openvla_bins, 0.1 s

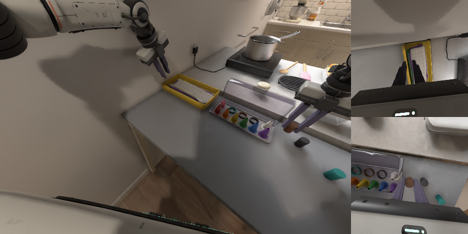R 450 37 454, 0 67 74, 76 48 -44, 28. L -50 -217 578, 26 34 90, 59 -80 13, 20. Base. Head 10 48. Camera 425, 0 -67 -74

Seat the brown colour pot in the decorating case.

124 122 126 128 128 128 50 128 128 128 128 128 128 40 128 128 128 128 128
